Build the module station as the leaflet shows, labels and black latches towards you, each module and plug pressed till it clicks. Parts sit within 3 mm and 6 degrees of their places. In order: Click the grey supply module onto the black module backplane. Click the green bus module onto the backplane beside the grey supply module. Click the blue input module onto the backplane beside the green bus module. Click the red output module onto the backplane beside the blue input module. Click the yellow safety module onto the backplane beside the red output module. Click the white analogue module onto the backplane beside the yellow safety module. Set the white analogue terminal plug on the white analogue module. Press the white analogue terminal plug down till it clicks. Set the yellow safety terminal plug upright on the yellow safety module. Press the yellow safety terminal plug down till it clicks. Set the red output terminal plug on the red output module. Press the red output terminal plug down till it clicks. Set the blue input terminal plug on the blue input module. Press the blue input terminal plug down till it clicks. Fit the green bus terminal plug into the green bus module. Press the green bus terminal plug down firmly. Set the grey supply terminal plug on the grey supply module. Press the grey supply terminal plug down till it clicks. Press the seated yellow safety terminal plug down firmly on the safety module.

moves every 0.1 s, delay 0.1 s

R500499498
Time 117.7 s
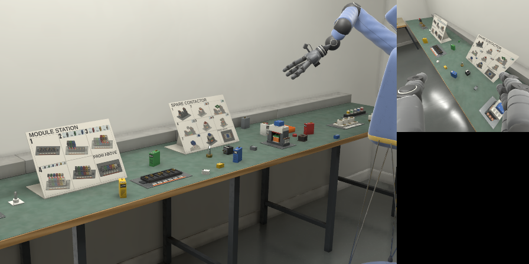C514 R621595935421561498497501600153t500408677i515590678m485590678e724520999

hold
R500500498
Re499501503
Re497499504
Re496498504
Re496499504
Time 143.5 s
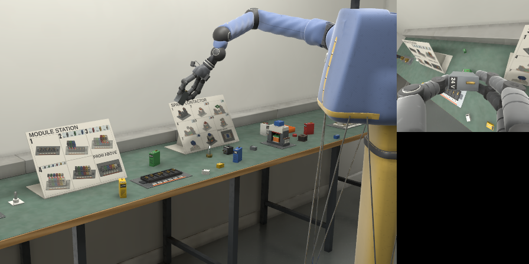C514 R479619899436576493536538585051t500464676i515537678m485537678e576527999

R482505461509484502500
R482507462509484502500
R483508462509484502500
R483508462509485502500e478503474
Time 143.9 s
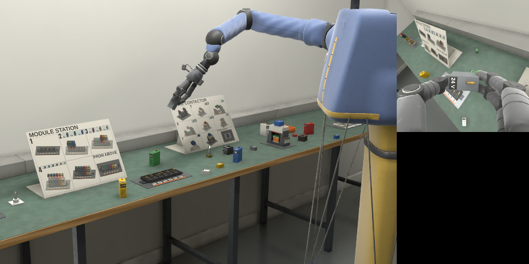C514 R470623883437576488513526596051t500464676i515537678m485537678e564528992

R483509462509485502500e478502472
R483510462509484501500e479502471
R483512463509484500500e479503469
R482511464510484499500
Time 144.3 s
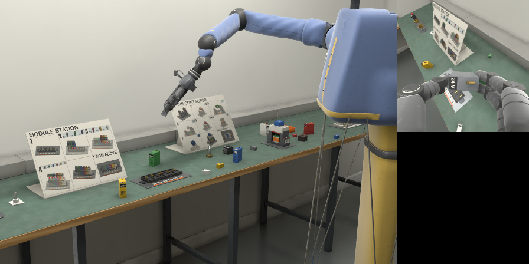C514 R463628868439578485492513599051t500464676i515537678m485537678e554528977

R483513464510485498500t500543482i500463487m500463487
R484514464509485497500
R484516466508485496500
R484517468508485494500
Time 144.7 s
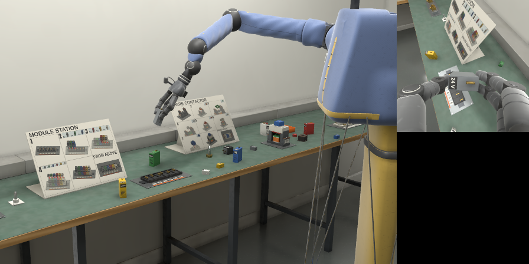C514 R454637851449584482467499594051t500464676i515537678m485537678e545528960

R485518470509486492500
R486519471508487491500
R487521472508487490500
R487524475508488489500
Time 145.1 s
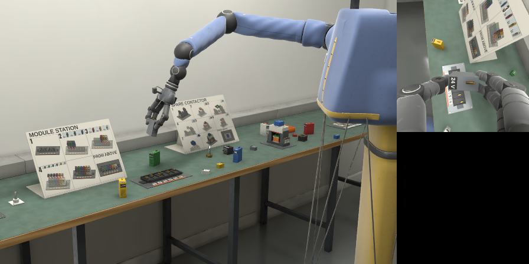C514 R447647839466593484447495585051t500464676i515537678m485537678e537530939

R488527476507489489500
R490535479506490489500
R492541482505491490500
R496541489503495495500
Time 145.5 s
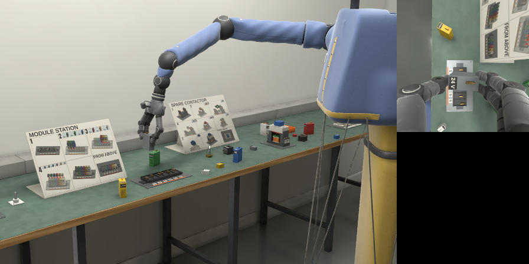C514 R443664831484598488435499576051t500464676i515537678m485537678e532539914

R499537495501498499500
R501533500
R502531500
R502529500
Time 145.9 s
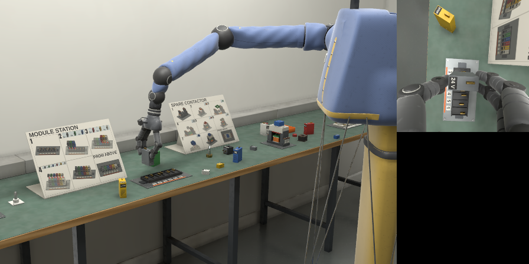C514 R443679831484598488434499575051t500464676i515537678m485537678e531549908

R501525499
R501514498
hold
hold
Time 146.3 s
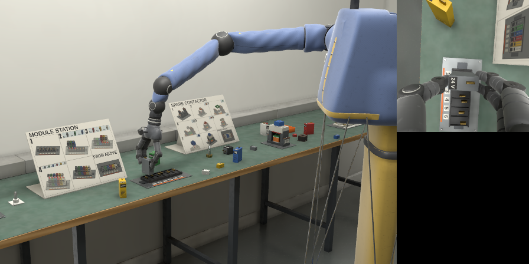C514 R443685830484598488434498575051t500464676i515537678m485537678e531554906

R502498500
hold
hold
hold
hold
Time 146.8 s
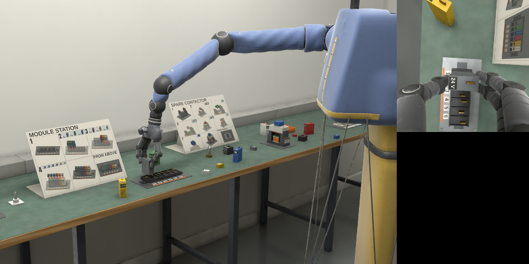C514 R443685831484598488434498575051t500464676i515537678m485537678e531554907

hold
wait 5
R502504499
R503508499
R503510499
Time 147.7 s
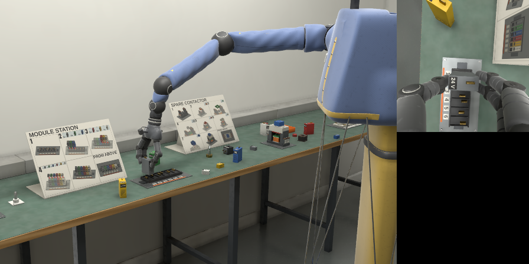C514 R443687831484598488434498575051t500464676i515537678m485537678e532555906

R502509499
R502509499
R501508499
R501510500
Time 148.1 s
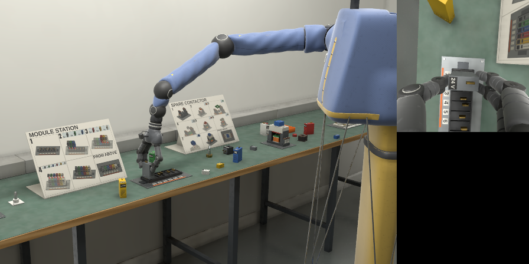C514 R443691830484598488434498575051t500464676i515537678m485537678e532558905

R501513500
R501518500t500544480i500464488m500464488
R502522500
R502521500
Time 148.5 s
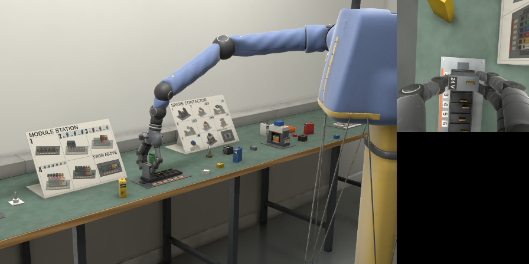C514 R443692830483598488434498575051t500464675i515537677m485537677e532560904

hold
hold
R502516501
R502511500
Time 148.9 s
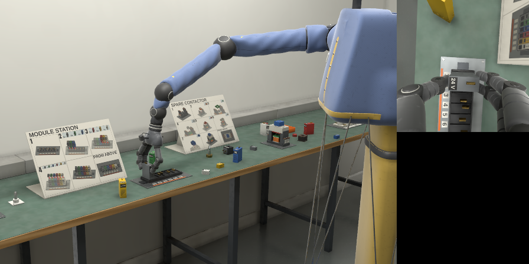C514 R443692830483598488434498575051t500464674i515537677m485537677e532560904

R502506500
R502502500t500534488i500472493m500472493
R502501500t500512497i500490498m500490498
Rt500499500i500501500m500501500
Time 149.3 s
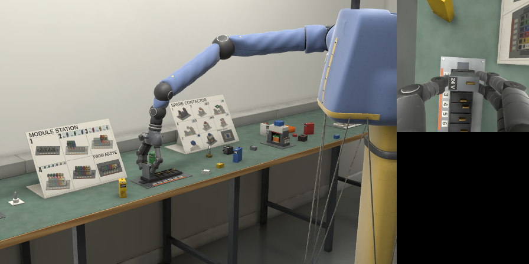C514 R443692830484598489434498575052t500463675i515537677m485537677e532559905

Rt500498500i500502500m500502500
Rt500498500i500503500m500503500
Rt500497500i500504500m500504500
Rt500490501i500510501m500510501
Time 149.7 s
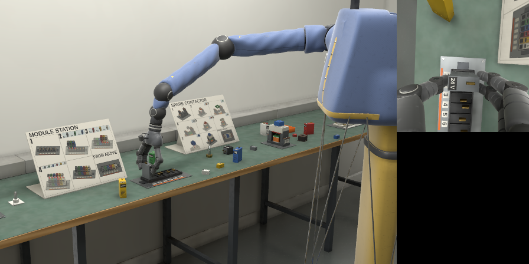C514 R443692830484598488434498575060t500459675i515541677m485541677e532559905

Rt500490502i500508501m500508501
hold
hold
Rt500499500
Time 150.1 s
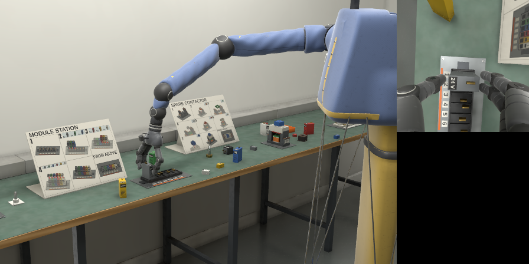C514 R443692830484598488434498575076t500450677i515548678m485548678e532559905

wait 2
R501486499
R501474500500500501500t500496500i500504500m500504500
R501470503500502504500t500495500i500505500m500505500
R503475506499504506500m500505500
R503482510499506510500
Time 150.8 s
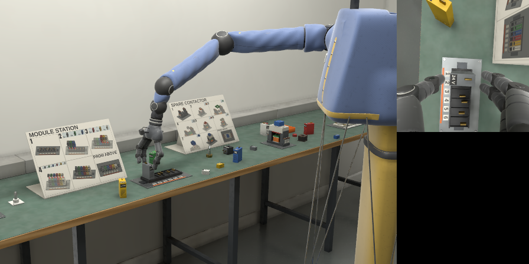C514 R443683831480597489436496577083t500447677i515552678m485551678e532551913

R503489513498508513500
R504495516497510514500i500501500
R503495518496511514500
R503496519495511513500
